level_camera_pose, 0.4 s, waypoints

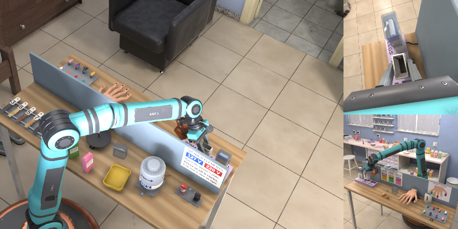R 336 1461 1099, 44 85 -29, -55 0 -84, 36. Base. Camera 1583, 10 75 66, 99 -13 0
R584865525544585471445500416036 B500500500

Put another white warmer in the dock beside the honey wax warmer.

R584866525544585471445500416032
